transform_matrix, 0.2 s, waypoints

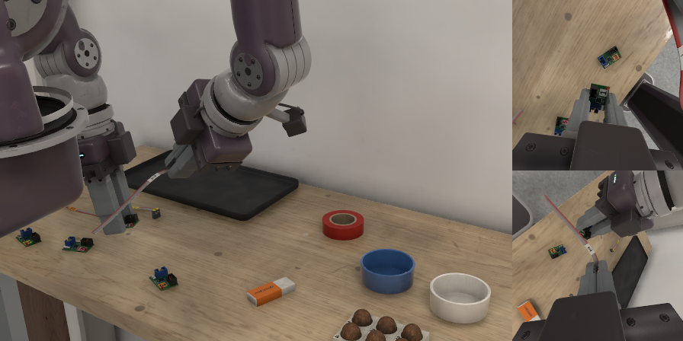R 350 -92 170, 10 72 -69, 39 61 69, 5. L 322 4 81, 3 -20 -98, -91 -41 5, 24. Camera -226 -653 493, 73 56 -39, 59 -80 -5
right matrix: -0.914 0.392 0.100 0.350 0.339 0.607 0.719 -0.092 0.221 0.691 -0.688 0.170; gripper: 0.005
left matrix: 0.409 -0.912 0.031 0.322 -0.892 -0.407 -0.196 0.004 0.192 0.052 -0.980 0.081; gripper: 0.024

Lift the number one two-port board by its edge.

right matrix: -0.914 0.393 0.099 0.350 0.339 0.608 0.718 -0.090 0.222 0.690 -0.689 0.170; gripper: 0.000
left matrix: 0.238 -0.969 0.062 0.354 -0.886 -0.243 -0.395 -0.005 0.398 0.039 -0.916 0.101; gripper: 0.014
